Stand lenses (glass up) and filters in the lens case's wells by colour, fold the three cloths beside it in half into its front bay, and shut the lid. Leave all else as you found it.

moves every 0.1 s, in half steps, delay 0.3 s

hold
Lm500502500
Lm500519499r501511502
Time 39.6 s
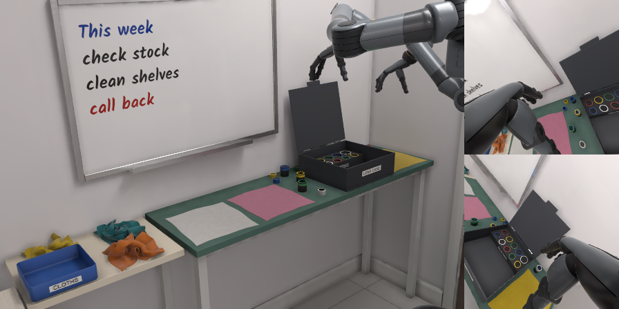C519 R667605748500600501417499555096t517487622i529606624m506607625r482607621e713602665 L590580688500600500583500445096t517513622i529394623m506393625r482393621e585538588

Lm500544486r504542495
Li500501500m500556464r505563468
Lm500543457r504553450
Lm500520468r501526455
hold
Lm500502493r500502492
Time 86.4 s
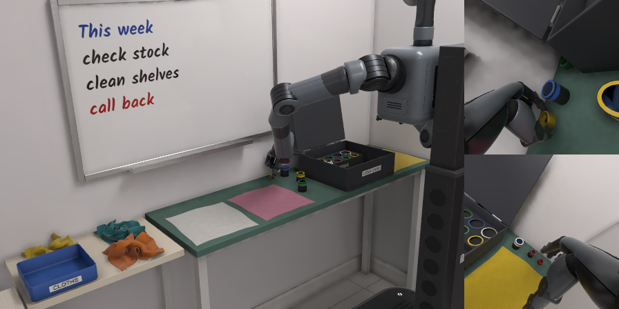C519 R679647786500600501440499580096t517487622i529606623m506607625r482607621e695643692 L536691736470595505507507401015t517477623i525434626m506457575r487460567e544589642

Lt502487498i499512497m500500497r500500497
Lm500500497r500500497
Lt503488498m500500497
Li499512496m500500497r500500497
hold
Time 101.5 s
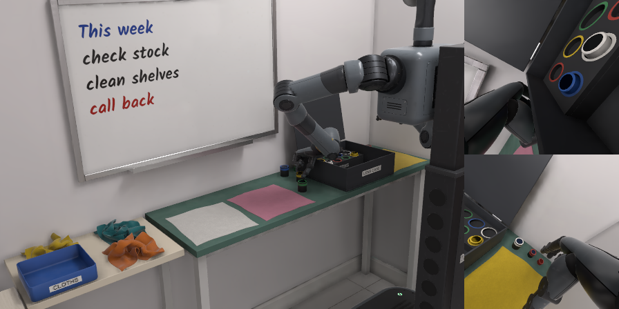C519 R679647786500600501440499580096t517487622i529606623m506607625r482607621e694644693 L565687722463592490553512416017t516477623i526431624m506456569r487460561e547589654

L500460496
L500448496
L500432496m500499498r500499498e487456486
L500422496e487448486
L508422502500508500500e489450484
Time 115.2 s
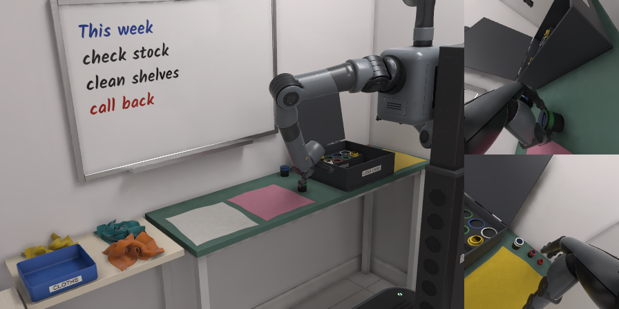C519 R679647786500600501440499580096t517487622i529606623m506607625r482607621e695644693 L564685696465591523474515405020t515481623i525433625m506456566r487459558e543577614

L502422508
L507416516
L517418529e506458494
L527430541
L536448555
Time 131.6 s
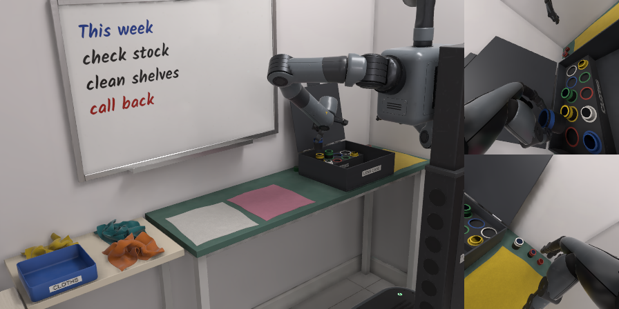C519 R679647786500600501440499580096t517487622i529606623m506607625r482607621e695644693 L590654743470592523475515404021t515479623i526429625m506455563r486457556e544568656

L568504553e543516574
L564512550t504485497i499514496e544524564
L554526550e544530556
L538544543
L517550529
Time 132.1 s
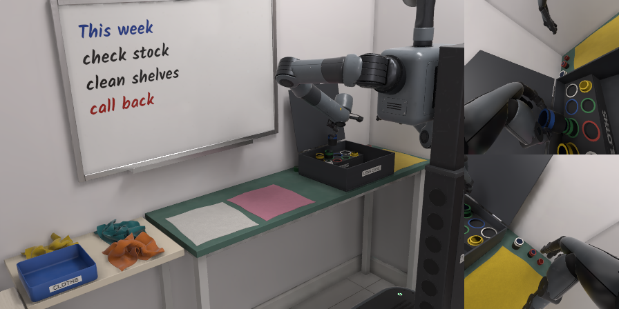C519 R679647787500600501440499580096t517487622i529606623m506607625r482607621e695643693 L610655759469592523475516404021t516479623i526429625m506455563r486457556e555573676

L499548516
L492540508
L494528504
hold
hold
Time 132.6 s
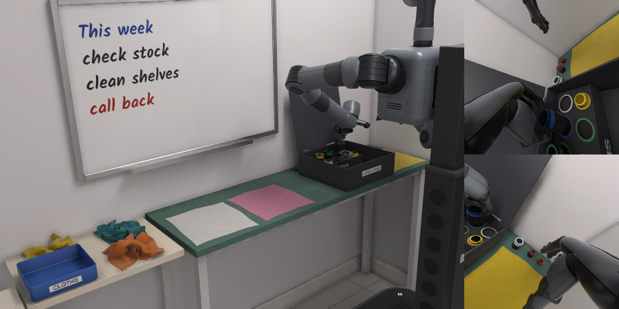C519 R679647787500600501440499580096t517487622i529606623m506607625r482607621e695644693 L615667766469592523475515404021t517479623i526429625m506455563r486457556e562583682

hold
hold
L498500500
L496502504
L494502506e502494504
L494502506
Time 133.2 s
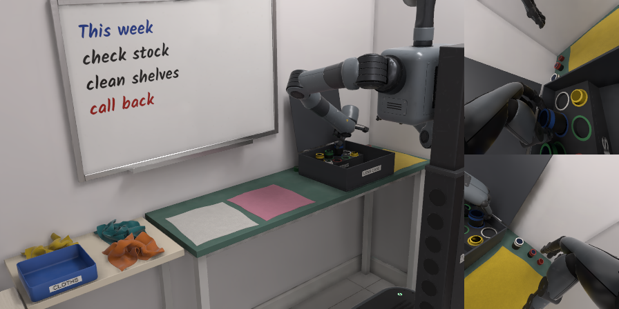C519 R679647786500600501440499580096t517487622i529606623m506607625r482607621e694644693 L614669766470592523475516404021t517479623i526429625m506455563r486457556e562584682

L496502506
L498504502
L500504500
L500504500
L500504500
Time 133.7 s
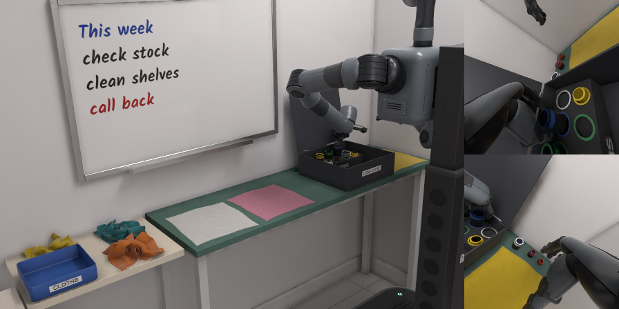C519 R679647786500600501440499580096t517487622i529606623m506607625r482607621e694644693 L613670768469592523475516404021t517479623i526429625m506455563r486457556e562584682

L500504500
hold
L500502500
L500504500
L500504498
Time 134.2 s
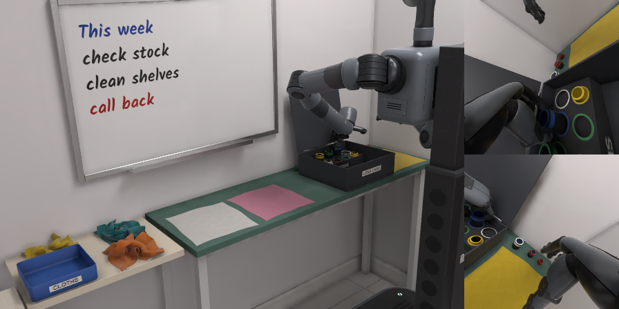C519 R679647786500600501440499580096t517487622i529606623m506607625r482607621e694644693 L613672768470592523475516404021t517479623i526429625m506455563r486457556e563585682

L500504500
L500504500
L500504500
L500504500
hold
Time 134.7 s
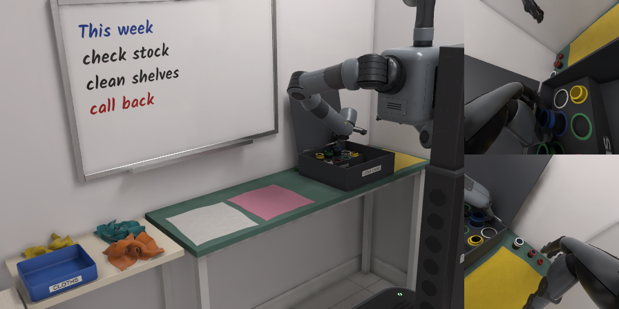C519 R679647786500600501440499580096t517487622i529606623m506607625r482607621e694644693 L613673768470592523475516404021t517479623i526429625m506455563r486457556e563586682

hold
hold
L500500500t501491498i499508498
Lt500498500i500501500
Lt500501500i500499500
Lt500501500i500499500
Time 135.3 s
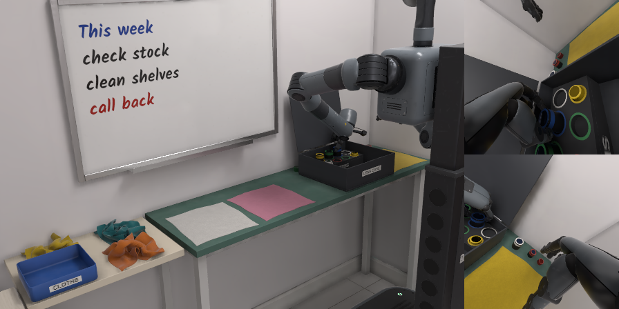C519 R679647786500600501440499580096t517487622i529606623m506607625r482607621e694644693 L613673768470592523475516404021t517479623i526429625m506455563r486457556e563587682

Lt500502500i500498500
Lt500502500i500498500
Lt500503500i500497500
Li500499500m500500501r500500501
Li500499500m500501505r500501505
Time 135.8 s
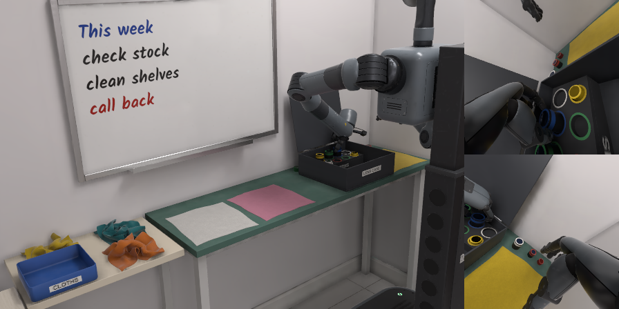C519 R679647786500600501440499580096t517487622i529606623m506607625r482607621e694644693 L613674768470592523475516404025t516482624i526427625m506455563r486457556e563587682

Li500499500m500502507
Lt501500500m500502508r500501505
Lm500500506r500501505
Lm500499504r500501505
Lm500499503r500501504
hold
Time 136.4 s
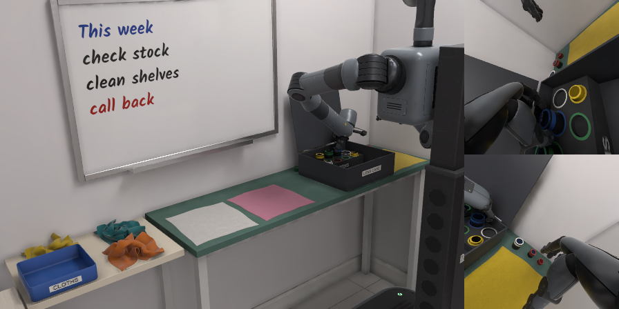C519 R679647786500600501440499580096t517487622i529606623m506607625r482607621e694644693 L613673768470592523475516404027t517484624i526424625m506457572r487458562e563587682

L500496498
L502484496
L502470496
L504456494e490466500
L501444486e482454493
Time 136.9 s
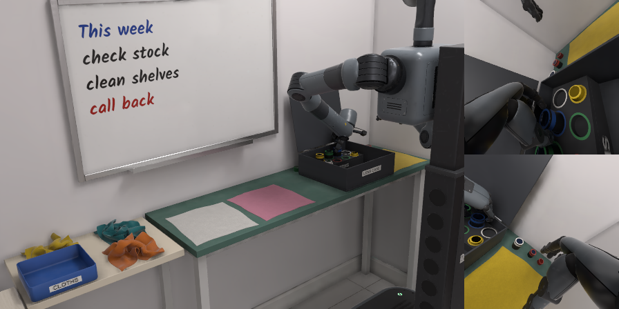C519 R679647786500600501440499580096t517487622i529606623m506607625r482607621e694644693 L613673768470592523475516404028t517484624i526424625m506456575r487459566e563586682

L485438471500500496500e467450475
L468446457498502492500
L450464446498502490500
L438482440498502488500
L434494438498502488500e451486410
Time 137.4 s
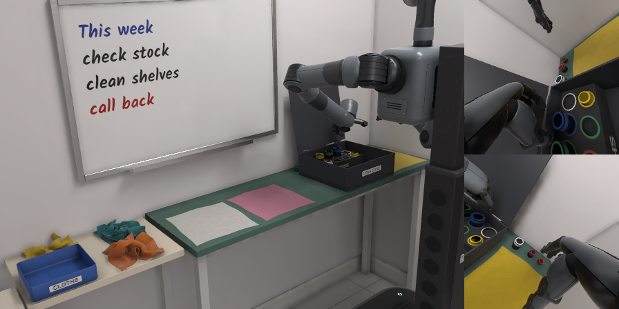C519 R680647787500600501440499580096t517487622i529606623m506607625r482607621e695644693 L610658762472593523475517405028t517484624i526424625m506456575r487459566e555575676

L434498440498500488500e459486408
L436500440499500486500e467488409
L436500440498502488500e474488403
L434500438498502488500e482488401
L434498440498502488500e489488404
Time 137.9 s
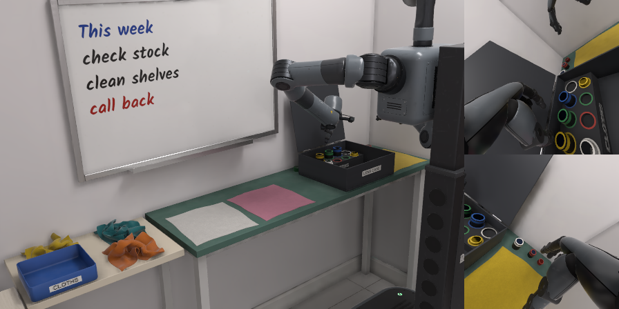C519 R679647786500600501440499580096t517487622i529606623m506607625r482607621e694644693 L595656747482596523476518405028t517484624i526424625m506456575r487459566e543571652

L432498439499502486500e497488406
L434500440501502486500e501492406
L434502442501500486500e507500408
Re500502502 L432510447499502486500e513516416
L430524455499504484500
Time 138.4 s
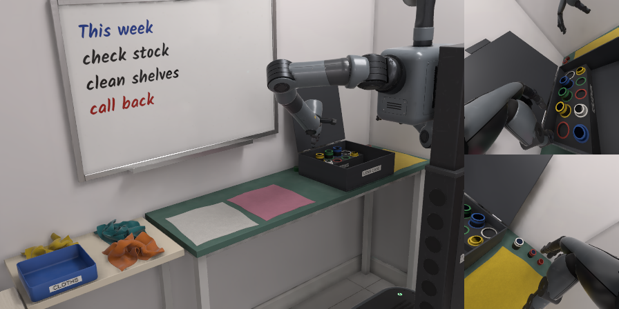C519 R679647786500600501440499580096t517487622i529606623m506607625r482607621e695643693 L578655730494597523476521405028t517484624i526424625m506456575r487459566e541568626

L429538471499504480500
L434556492501504478500
L446568512501504478500
L455574524501504480500
L463570529501504482500
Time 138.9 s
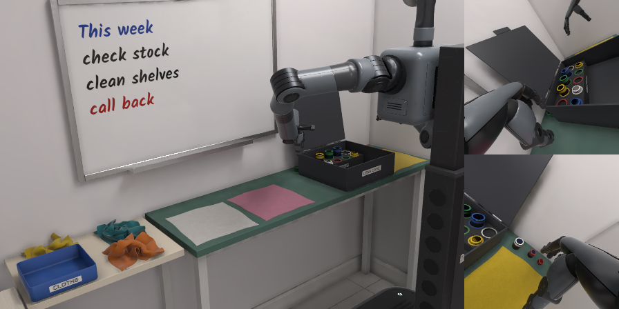C519 R679647786500600501440499580096t517487622i529606623m506607625r482607621e694644693 L559663719512597522477524406028t517484624i526424625m506456575r487459566e544579611

L469562525501504484500
L475548519500502488500
L481536515500502492500
L488524510500500494500
hold
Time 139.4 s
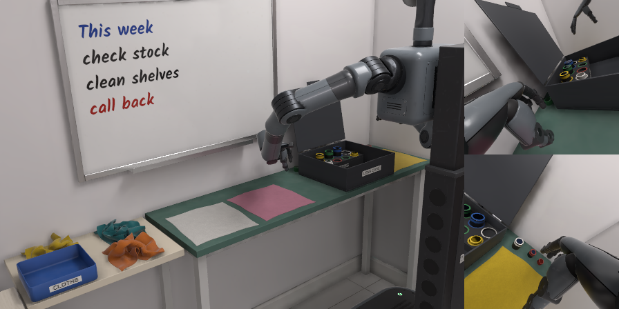C519 R679647786500600501440499580096t517487622i529606623m506607625r482607621e695644693 L549681725529593522478529407028t517484624i526424625m506456575r487459566e546595623

L500502500500500500500
hold
L500500500
Lt502499500i500498500
Lt524487500i501488500m500500511r500501504
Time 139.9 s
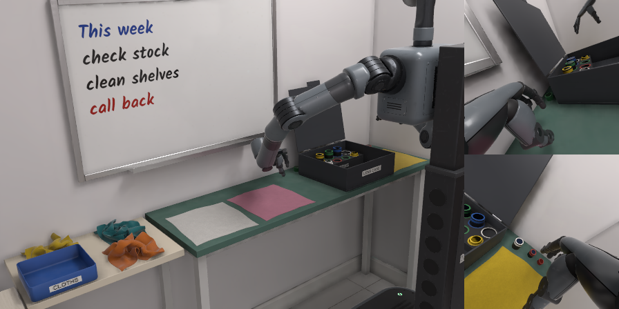C519 R679647786500600501440499580096t517487622i529606623m506607625r482607621e695644693 L548684726532592522478529407028t517484624i526424625m506456575r487459566e546598626

Lt547466489i504461492m500479540r500496526
Lt551445472i505448482m500430547r498461552
Lt528434458i506449473m500398519r493409536
Lt496442460m500414492r491402505
Lt484464475i502486488m500456480r493431479
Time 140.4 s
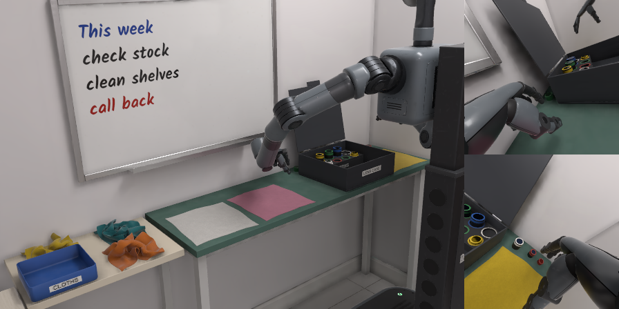C519 R679647786500600501440499580096t517487622i529606623m506607625r482607621e694644693 L548684726532592522478529407026t562456615i530389619m506438615r487456594e546598626

Lt490487491m500490492
Lt495500503i499505505m500516510r500498499
Lt494510512i498512512m500569516r504541521
Lt486516516i497525519m500602483r508591507
Lt477518514m500586449r508599463
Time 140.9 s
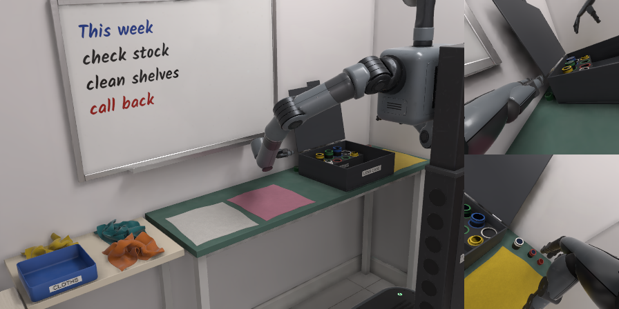C519 R679647786500600501440499580096t517487622i529606623m506607625r482607621e694644693 L548684726532592522478529407027t562401577i533360599m506356610r478357599e546598626

Lt481514508m500542446r505564443
Lt489508503i499508504
Lt495504501i499507503m500501492
Lm500500494r500500494
L500500502t498501499m500499495r500499495
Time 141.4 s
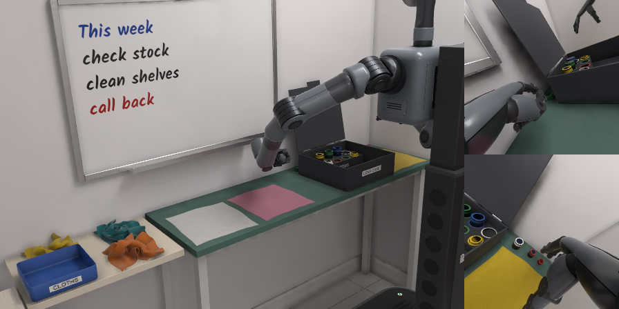C519 R679647786500600501440499580096t517487622i529606623m506607625r482607621e694644693 L548684726532592522478529407000t538421594i530385618m506461571r487463567e546598626

L500502506504502504500t499501500
L500506510508506506500r500499498
L499510514510510508500t500500501
L501512518512512512500
L501516522515512517500
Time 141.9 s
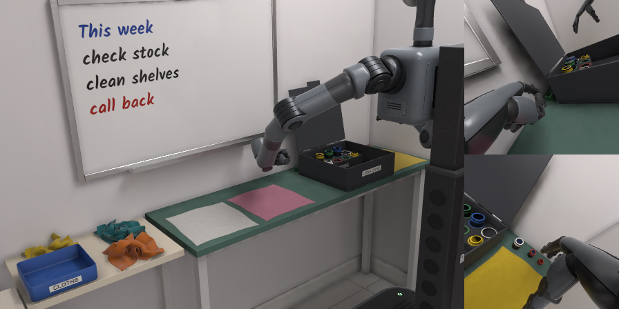C519 R679647786500600501440499580096t517487622i529606623m506607625r482607621e694644693 L548684727530593523475531408000t535423594i530390620m506460565r487462559e547600626

L501518526519514517500
L499518528519516517500
L499518526517518519500
L499518528519516519500
L499518526517514517500
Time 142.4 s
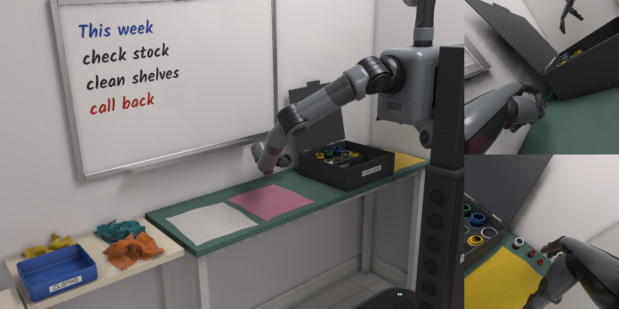C519 R679647786500600501440499580096t517487622i529606623m506607625r482607621e694644693 L547689735520592535457540419000t535423595i530390620m506460565r487462559e550607631

L499516522515512515500
L499510518514512512500
L502508512510508508500
L500506508506504506500
L500504504
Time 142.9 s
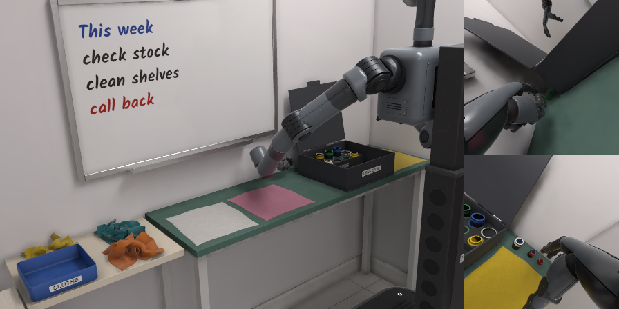C519 R679647786500600501440499580096t517487622i529606623m506607625r482607621e695644693 L547693740513588545442544431000t535423595i530390620m506460565r487462559e555613639

hold
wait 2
L502498502
L506498504
L510500506
L510500508
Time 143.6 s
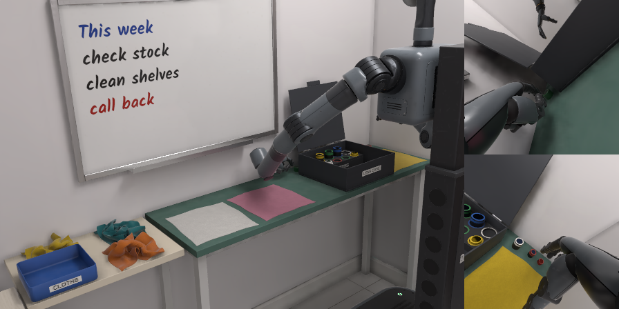C519 R679647786500600501440499580096t517487622i529606623m506607625r482607621e694644693 L547694742512587547440544433000t535423595i530390620m506460565r487462559e556614640

L510500508
L508498506
L508498506
L508498506
L510500508500502500500
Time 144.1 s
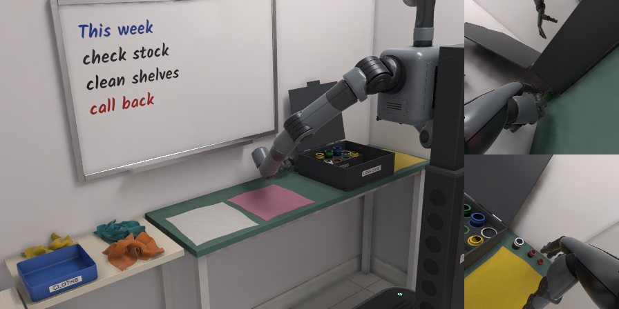C519 R679647786500600501440499580096t517487622i529606623m506607625r482607621e694644693 L549694744512588547440544433000t535423595i530390620m506460565r487462559e556615641

L510500508
L510500506
L510498506
L510498506
L510498508
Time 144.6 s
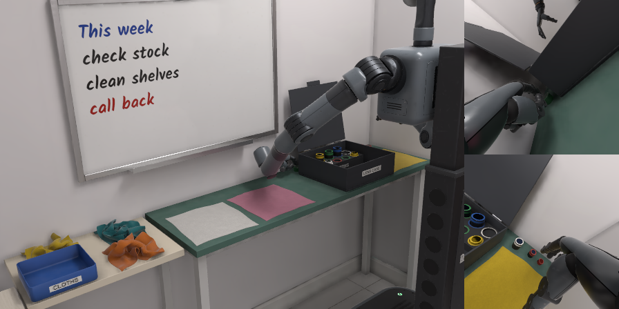C519 R679647786500600501440499580096t517487622i529606623m506607625r482607621e694644693 L552694746512588547439544434000t535423595i530390620m506460565r487462559e557615642

L510500508
L510500508
L510500506
L508498506
L508500506
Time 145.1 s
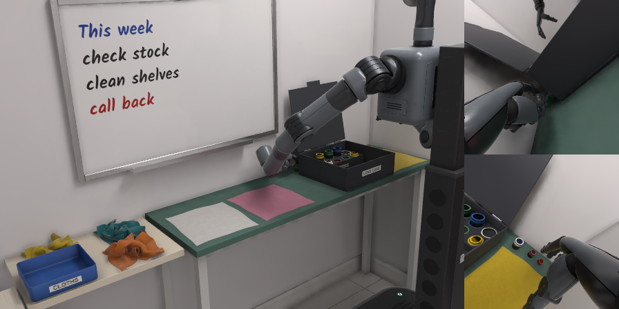C519 R679647786500600501440499580096t517487622i529606623m506607625r482607621e694644693 L554693748512588547439544434000t535423595i530390620m506460565r487462559e557615643

L508500506
L508502506498500500500
L508504506
L510506506
L508506504
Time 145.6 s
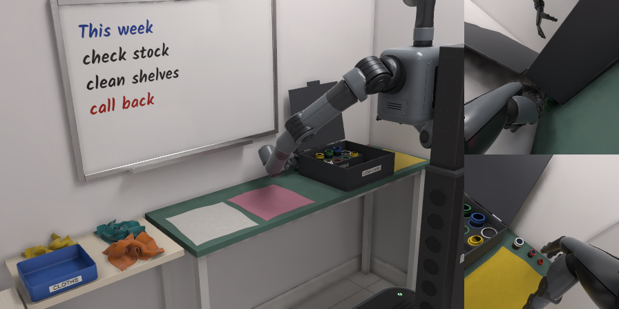C519 R679647786500600501440499580096t517487622i529606623m506607625r482607621e694644693 L556693750512588547439544434000t535423595i530390620m506460565r487462559e558615644

L504508502
L500512500
L500512500
L500508500
hold
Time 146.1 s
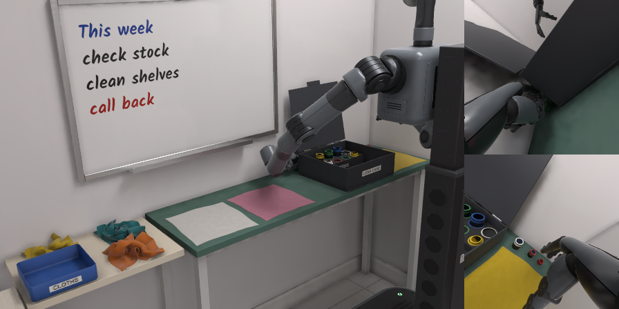C519 R679647786500600501440499580096t517487622i529606623m506607625r482607621e694644693 L558696751512588546439543433000t535423595i530390620m506460565r487462559e559617646

hold
hold
L496500498
L494500496
L490500494
L490500494
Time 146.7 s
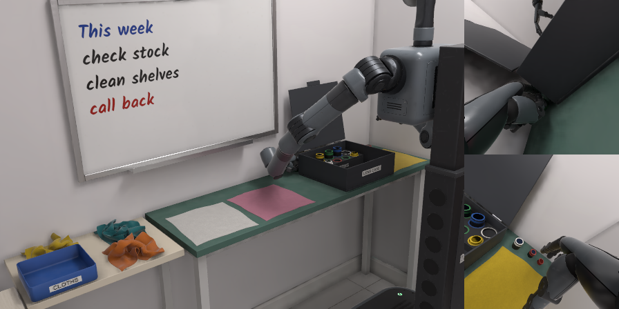C519 R679647786500600501440499580096t517487622i529606623m506607625r482607621e694644693 L558697751512588546439543433000t535423595i530390620m506460565r487462559e560617646

L490500494
L492500492i500501501
L492500492
L492500494i500500501
L490500494
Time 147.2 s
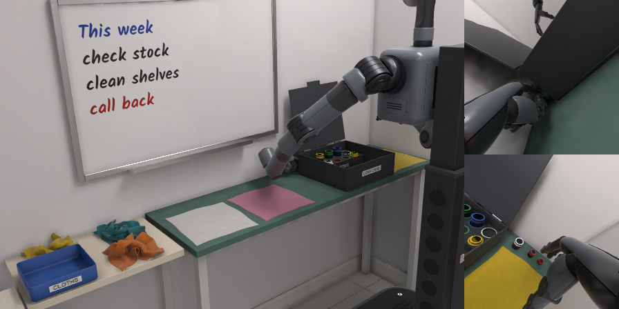C519 R679647786500600501440499580096t517487622i529606623m506607625r482607621e694644693 L555697749512588546439543433000t535423595i530390620m506460565r487462559e559617646

L490500494
L490500494
L490500494502500500500i500502500
L490500492
L490502492i500499499
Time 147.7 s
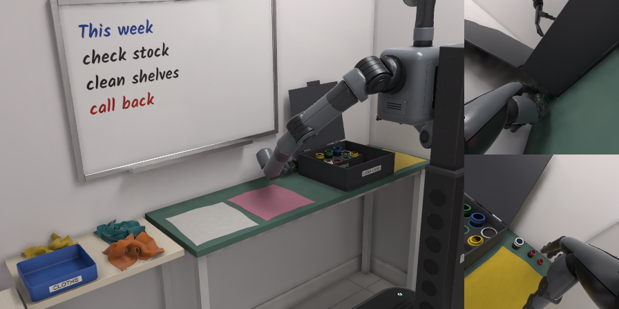C519 R679647786500600501440499580096t517487622i529606623m506607625r482607621e694644693 L553697747512588546439543433000t535423595i530389621m506460565r487462559e559617645

L490502494i500500499
L492500494
L492500494i500501500
L492500494
L494500496i500500501
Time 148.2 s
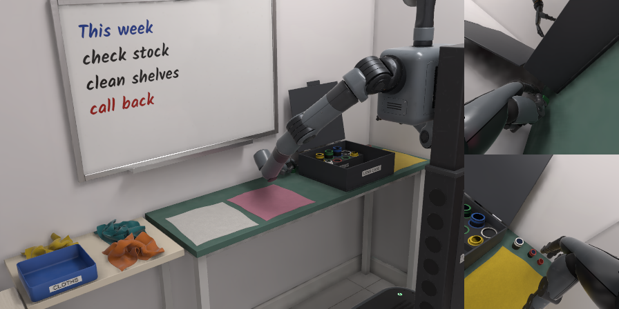C519 R679647786500600501440499580096t517487622i529606623m506607625r482607621e694644693 L550697745512587547439544434000t535423595i530389620m506460565r487462559e559617644

hold
Li500501501
hold
hold
L496500496
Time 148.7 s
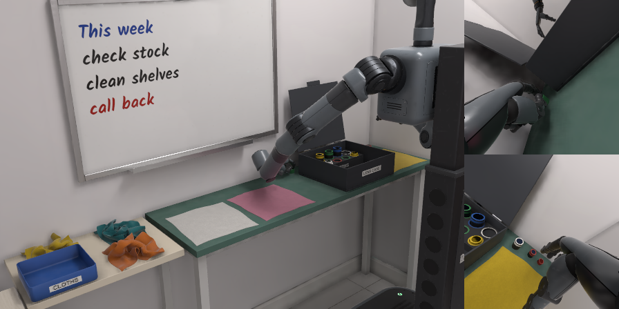C519 R679647786500600501440499580096t517487622i529606623m506607625r482607621e694644693 L549697744512587547439544434000t535423595i530389620m506460565r487462559e559617644

L494500494i500502501
L492500492
L492500492
L490500492i500501500
L490502492
L490502492500498502500i500501500
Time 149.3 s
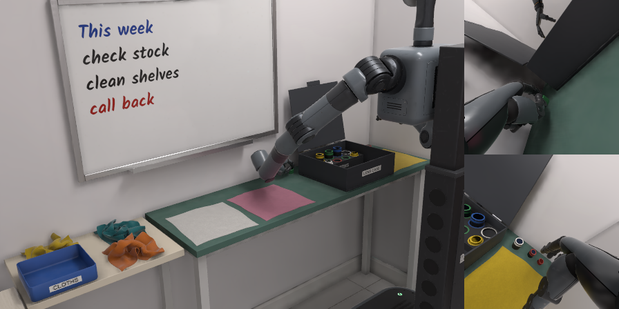C519 R679647786500600501440499580096t517487622i529606623m506607625r482607621e695644693 L547697743512587547439544434000t535423595i530390621m506460565r487462559e558616643

L492500492i500502500
L492500492
L492500492
L490500492i500503501
L490500492
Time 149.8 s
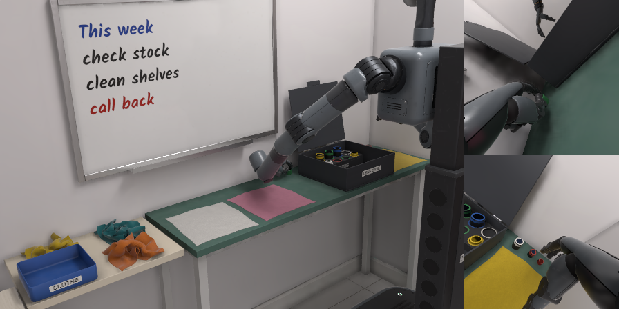C519 R679647786500600501440499580096t517487622i529606623m506607625r482607621e694644693 L545697741511588547440543433000t535423595i530390620m506460565r487462559e558616642

L492500492
L492500492
L490500492i500503501
L490500492
L490502492i500503502
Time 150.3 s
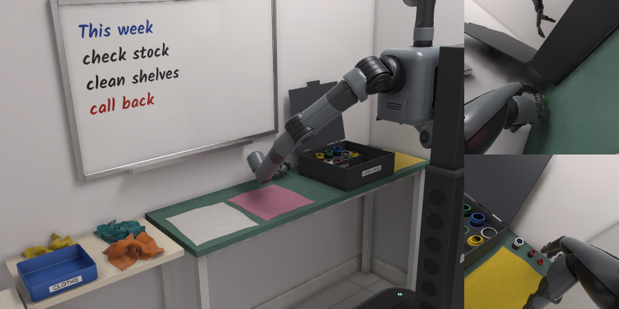C519 R679647786500600501440499580096t517487622i529606623m506607625r482607621e694644693 L543697738511587547440544433000t535423595i529391620m506460565r487462559e557616641

L492502492498500500500
L492500492i500502501
L490500492i500502501
L490502492
L492502492
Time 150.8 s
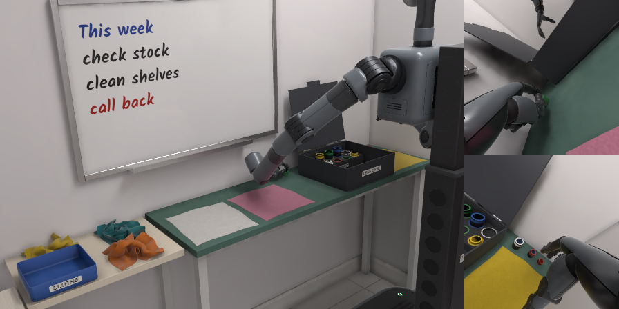C519 R679647786500600501440499580096t517487622i529606623m506607625r482607621e695644693 L541697736511588547440543433000t535423595i529390621m506460565r487462559e557615640

L494500494
L496500498i500502501
hold
hold
L504488500i500501500
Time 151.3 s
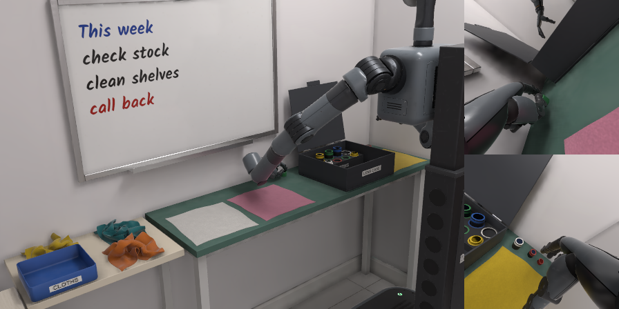C519 R679647786500600501440499580096t517487622i529606623m506607625r482607621e694644693 L539697734511588546440543433000t535423595i530389621m506460565r487462559e557615640

L508478500500498502500
L510472500496492504500i500501500
L512472498492488506500
L514472499488482508500i500500499
L516474501486478509500i500499500
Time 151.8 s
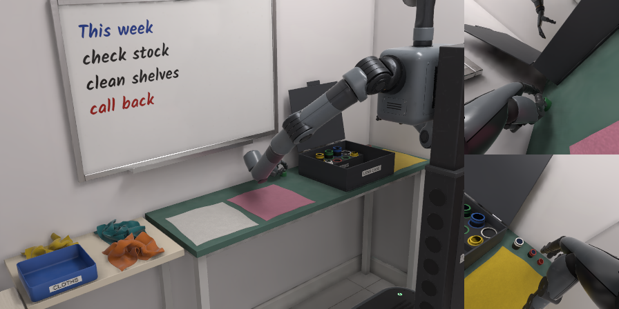C519 R679647786500600501440499580096t517487622i529606623m506607625r482607621e694644693 L540693735509589546441541431000t535423595i529390621m506460565r487462559e554612635

L518476501484478511500i500499500
L518478501484478511500
L516478501486476509500
L516478501486476509500
L516478503484478511500
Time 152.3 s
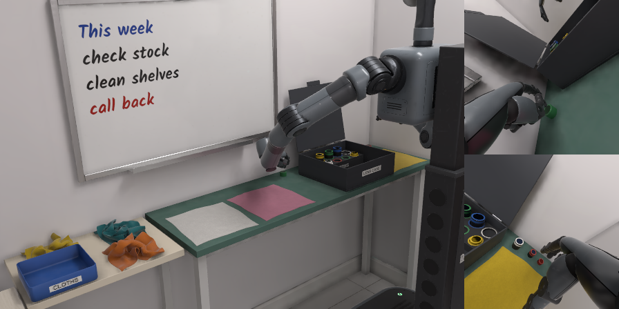C519 R679647786500600501440499580096t517487622i529606623m506607625r482607621e694644693 L544686734491594532454524414000t535423595i530390621m506460565r487462559e548603626

L516478503484478511500
L514482501486480509500
L510486498490484508500
L506488498492488506500
L504492498494490504500
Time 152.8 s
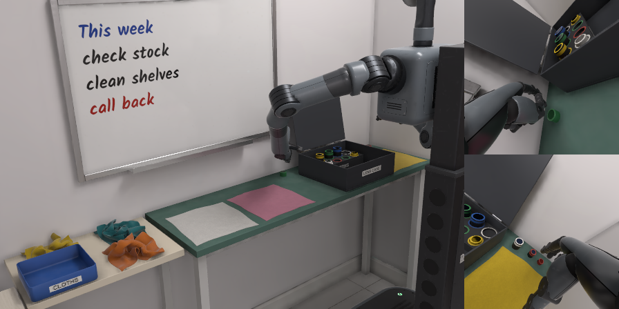C519 R679647787500600501440499580096t517487622i529606623m506607625r482607621e695644693 L548681734477596516472509405000t535423595i530390621m506460565r487462559e542585633

hold
hold
hold
hold
hold
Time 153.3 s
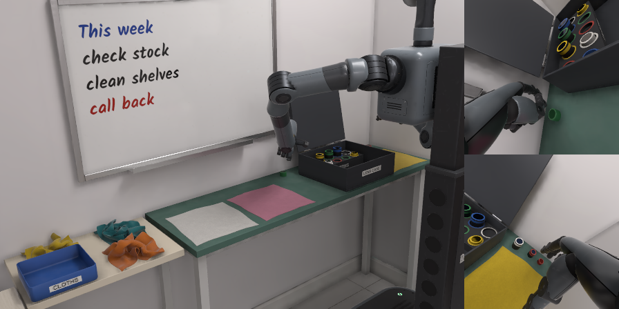C519 R679647786500600501440499580096t517487622i529606623m506607625r482607621e695644693 L548679734474596512477505403000t535423595i530390621m506460565r487462559e541579637

Lt500507508i500501501
Lt497527523i500502502m500499503r500500502
Lt490562531i499504503m500499505r500499504
L500498500498500500500t485573522m500497508r500499505
Lt485560507m500498506r500499504
Lt489539496m500498505r500498504
Lm500499503
Lt498510497
